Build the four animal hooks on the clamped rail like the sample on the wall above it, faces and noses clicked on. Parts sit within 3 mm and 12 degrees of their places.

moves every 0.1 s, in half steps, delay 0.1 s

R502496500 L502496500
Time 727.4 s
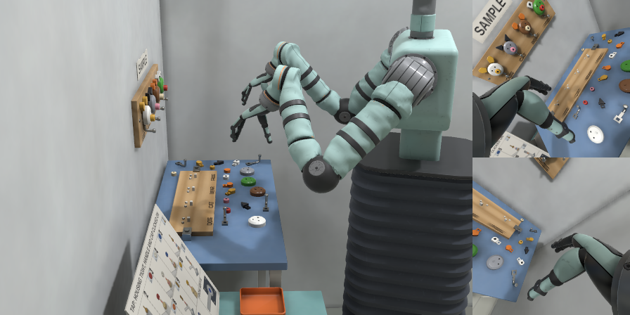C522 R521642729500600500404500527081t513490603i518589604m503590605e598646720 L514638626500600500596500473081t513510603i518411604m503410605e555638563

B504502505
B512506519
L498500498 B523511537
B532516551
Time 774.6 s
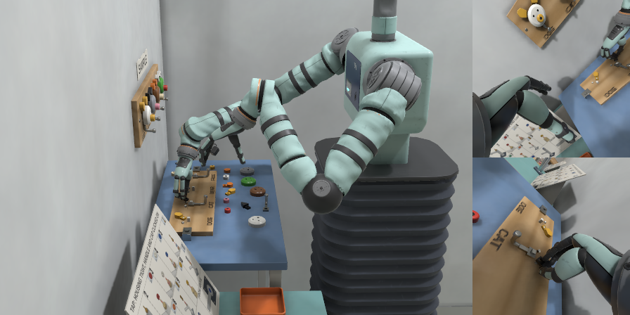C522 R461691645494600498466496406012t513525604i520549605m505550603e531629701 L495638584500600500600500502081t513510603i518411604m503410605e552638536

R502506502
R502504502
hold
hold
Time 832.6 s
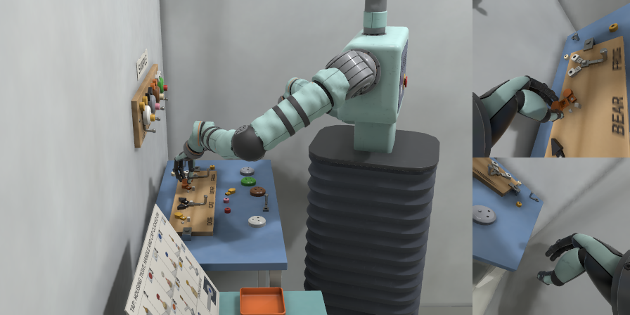C522 R534677750500600500405500532031t512517604i520561605m505561605e625659740 L461686663500600500577500436016t512476606i520447605m506447605e512625584

L502504498
hold
hold
L500508500
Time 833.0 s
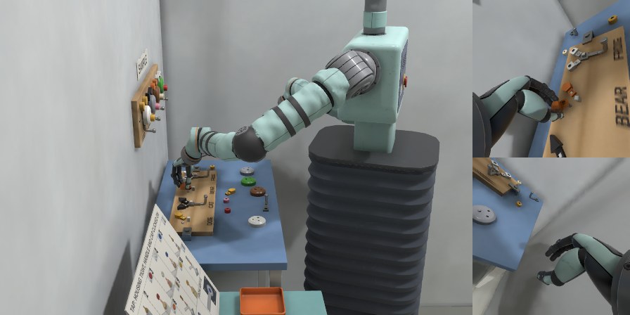C522 R534677750500600500405500532031t512517604i520561605m505561605e625659740 L460689661500600500576500435016t512476606i520447605m506447605e513626583

L500518500
L500516500
L502512500
L502508500
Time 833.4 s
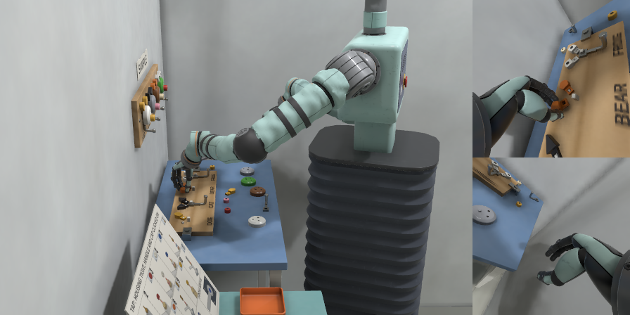C522 R533677750500600500405500532031t512517604i520561605m505561605e625659740 L460692661500600500576500435016t512476606i520447605m506447605e513627585

hold
L502500498
hold
Lt499500498
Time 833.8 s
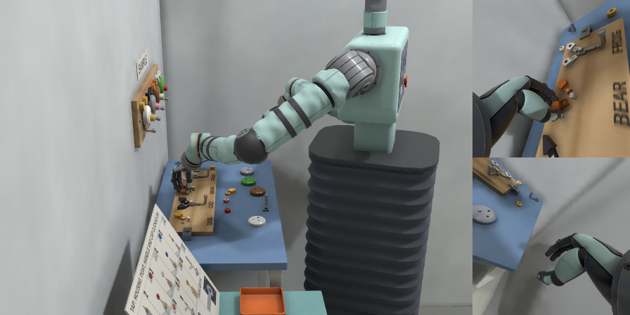C522 R534677750500600500405500532031t512517604i520561605m505561605e625659740 L460693661500600500576500435016t512476606i520447605m506447605e514628585

Lt499502498
Lt499501499m500503499
Lt500498501i500501500m500501500
Li500498500m500498500
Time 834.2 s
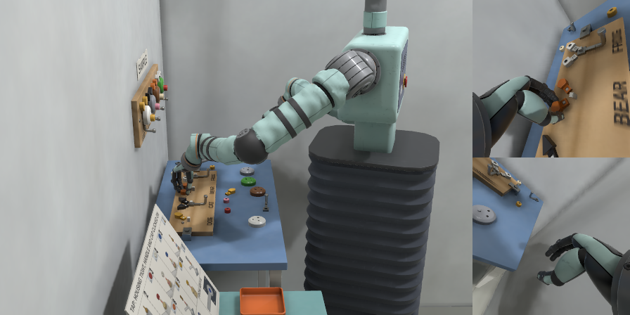C522 R533677750500600500405500532031t512517604i520561605m505561605e625659740 L460693661500600500576500435018t512479605i520448605m505448604e514628585

Lt500498500i500497500m500497500
Lt500500499i500497500m500497500
Lt500502499i500497500m500497500
Lt500506499i500494500m500494500
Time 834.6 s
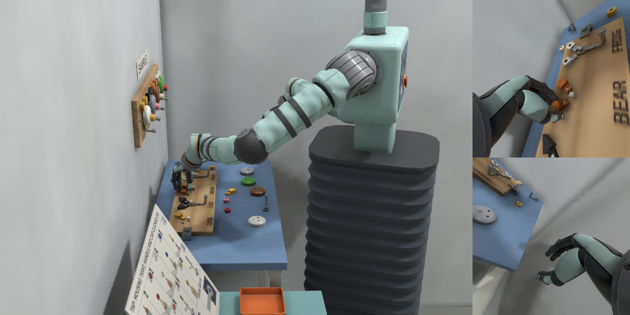C522 R534677750500600500405500532031t512517604i520561605m505561605e625659740 L460693661500600500576500435020t512478605i520445605m506445605e514628585

Lt500507500i500493501m500493501
Lt500504500i500495501m500496501
Li500499500
L502496500t500499500i500501500
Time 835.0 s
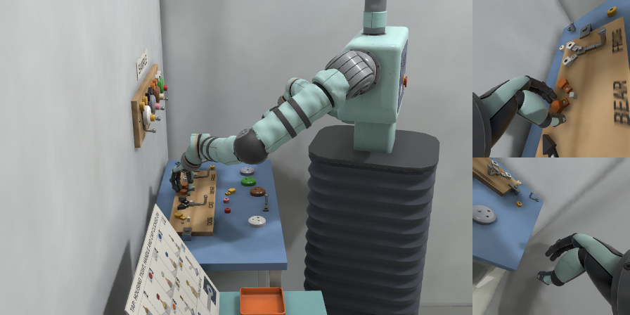C522 R533677750500600500405500532031t512517604i520561605m505561605e625659740 L460693661500600500576500435033t512484605i520438605m506438606e514628585

hold
hold
L502496500
hold
L502496500
L502496500
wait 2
L504480501500508500500t500504500i500495500m500495500
L511464504500518500500t500510500i500490500m500490500
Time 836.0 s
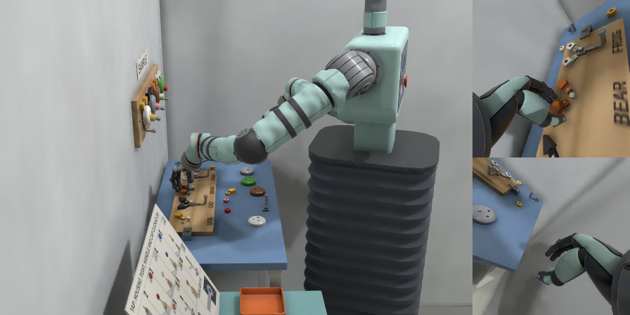C522 R534677750500600500405500532031t512517604i520561605m505561605e625659740 L460692661500600500575500434033t512484605i520438605m506437606e513627584

L522462510500544500500t500515500i500485500m500485500
L534468516500570498500t500517500i500484500m500484500
L541480520500584498500t500512499
L543490522502588498500
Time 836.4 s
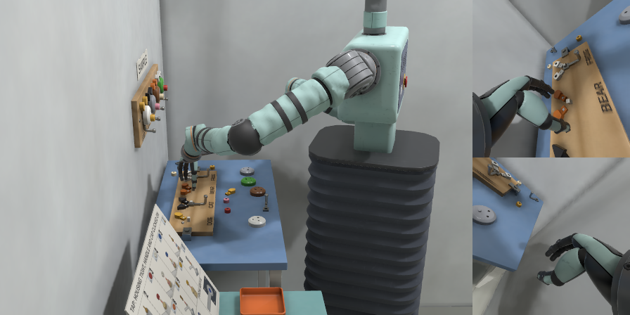C522 R534677750500600500405500532031t512517604i520561605m505561605e625659740 L465686664500600499545499411066t512500605i520421606m506421606e510621582

L544494524502588498500
L544496524502590498500
L544496524500592500500
L546496523500590500500
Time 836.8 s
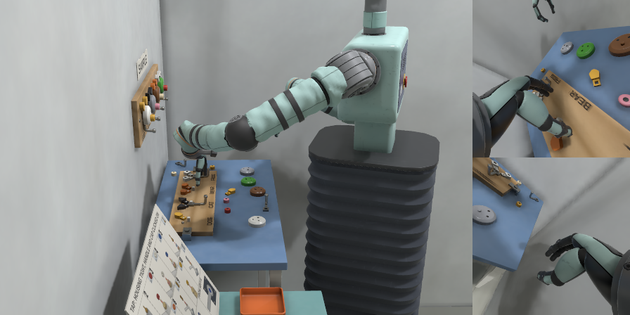C522 R533677750500600500405500532031t512517604i520561605m505561605e625659740 L475685670499600500471500404073t512503604i520418606m506418606e508621592

L546498523500590498500
L544496524500590498500
L546496523500590498500
L546496523498588498500
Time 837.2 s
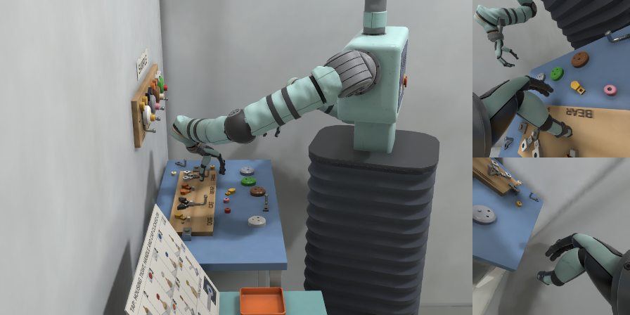C522 R533677750500600500405500532031t512517604i520561605m505561605e625659740 L484685674500600501422500437073t512503604i520418606m506418606e507621605

L546496523498590500500
L545498521498590500500
L545498521498590500500
L545496521498590500500
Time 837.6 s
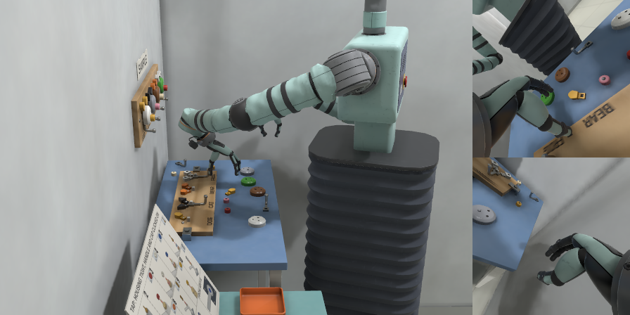C522 R534677750500600500405500532031t512517604i520561605m505561605e625659740 L493685679500600501400500499073t512503604i520418606m506418606e510619625

L545496521498590500500
L545496521498590500500
L545496521500590500500e528496547
L545498520500590500500e523496534
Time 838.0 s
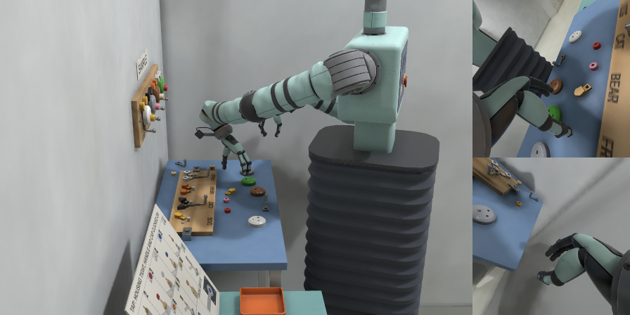C522 R534677750500600500405500532031t512517604i520561605m505561605e625659740 L502685685501600500422500563073t512503604i520418606m506418606e517618641

L543502520498586502500e518492531
L540510518498580502500e516486529
L529518511500558500500e515494524
L517522505500532498500e517506515
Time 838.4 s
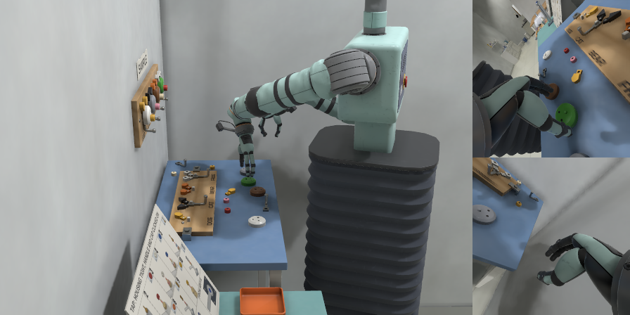C522 R534677750500600500405500532031t512517604i520561605m505561605e625659740 L511688689500600500477500597073t512503604i520418606m506418606e522616648

L509514502500514500500
L502504498
hold
hold
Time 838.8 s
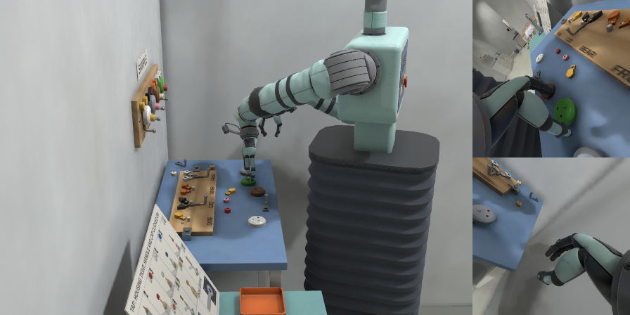C522 R534677750500600500405500532031t512517604i520561605m505561605e625659740 L512690690500600500483500599073t512503604i520418606m506418606e523617649

L504516497t500496501i500502500m500502500
L504532499t500490501i500507500m500507500
L502532500502500500500t500488500i500511500m500511500
L502522498t500490500i500511500m500511500
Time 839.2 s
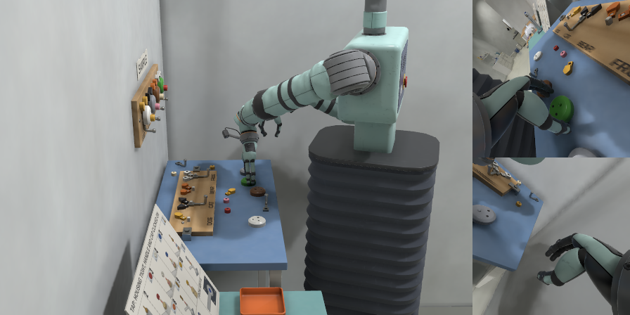C522 R534677750500600500405500532031t512517604i520561605m505561605e625659740 L512695690500600500483500599062t512497605i520423606m506422606e526620651

L502512498t500492500i500509500m500510500
L502504498500500500500i500502500m500504499
Lt501485498i499506499m500507498
Lt502475495i499511498m499511497
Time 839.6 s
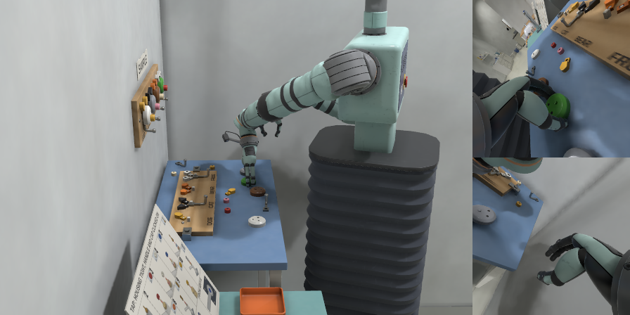C522 R534677750500600500405500532031t512517604i520561605m505561605e625659740 L513698690501600500483500599048t512491605i520431606m506431605e530622652

Lt502473495i499512499
Lt502471493i499514498m500514497
Li499515498
Lt502473494
